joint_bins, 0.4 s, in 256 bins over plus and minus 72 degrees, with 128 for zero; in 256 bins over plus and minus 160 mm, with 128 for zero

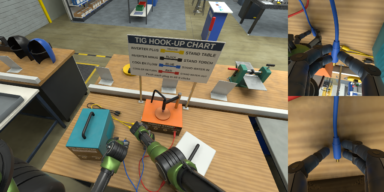R joints -39 35 28 -31 -88 -38, 514 55 18, 10 3 -99, 4 100 3, 23, tips 0 -21 145, 12 19 147, -12 20 146. L joints -12 -24 121 -36 -74 -71, 427 198 162, 49 -20 -85, 16 98 -13, 7, tips 0 11 144, 12 -14 146, -12 -13 146. Torso joints 834. Base. Camera 111 15 978, 66 11 -74, 17 -99 0

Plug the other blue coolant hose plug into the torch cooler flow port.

128 129 126 128 129 129 28 128 132 128 128 124 128 128 125 128 128 128 128 128 128 128 0 128 129 129 128 129 127 128 130 127 128 128 128 128
